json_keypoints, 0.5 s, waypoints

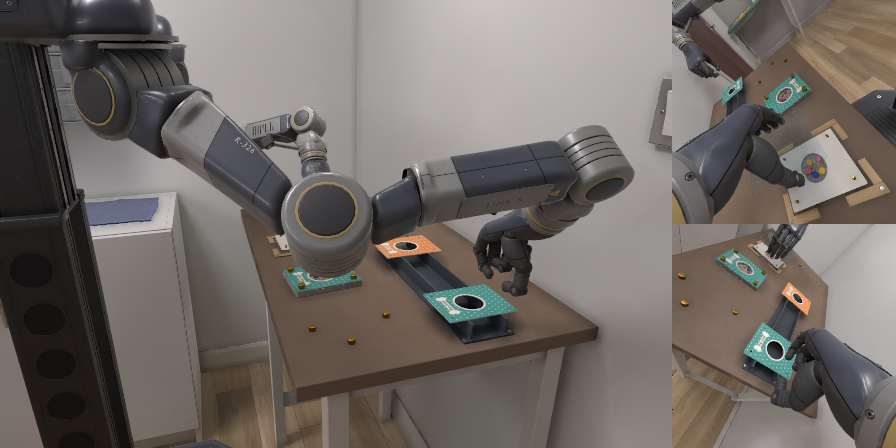R 560 -317 92, 0 0 -100, 0 100 0, 17, tips 17 24 106, 17 69 108, 6 43 74, -10 41 66, -22 39 59. L 378 117 62, -5 -2 -100, -1 100 -1, 88, tips 15 4 124, 21 -99 126, 4 -99 126, -12 -98 122, -27 -95 106. Base. Camera 166 -839 416, 25 90 -34, 96 -27 -1
{"right": {"points": [559.8, -316.7, 211.8, 560.1, -335.2, 91.8, 560.0, -298.2, 91.8], "thumb": [16.7, 24.4, 106.3], "index": [17.0, 69.4, 107.5], "middle": [5.8, 43.4, 74.0], "ring": [-9.6, 40.7, 65.6], "little": [-21.5, 39.3, 59.4]}, "left": {"points": [383.5, 118.4, 182.3, 377.3, 170.3, 61.6, 378.6, 62.8, 63.2], "thumb": [15.3, 3.6, 124.5], "index": [20.8, -98.5, 125.5], "middle": [4.2, -99.4, 125.7], "ring": [-12.4, -97.9, 121.7], "little": [-27.4, -95.2, 106.5]}, "base": [0.0, 0.0, 0.000]}

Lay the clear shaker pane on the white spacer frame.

{"right": {"points": [560.1, -317.3, 211.7, 560.5, -335.9, 91.7, 560.4, -298.7, 91.7], "thumb": [16.7, 25.0, 106.3], "index": [16.8, 68.4, 107.5], "middle": [5.7, 43.4, 74.1], "ring": [-9.6, 40.8, 64.9], "little": [-21.3, 39.1, 59.0]}, "left": {"points": [360.2, 151.8, 155.8, 353.7, 204.8, 35.8, 354.6, 98.2, 36.0], "thumb": [15.2, 2.5, 124.9], "index": [20.8, -98.0, 125.6], "middle": [4.1, -100.8, 125.3], "ring": [-13.2, -97.9, 121.8], "little": [-27.3, -96.1, 106.2]}, "base": [-0.4, 0.2, 0.000]}
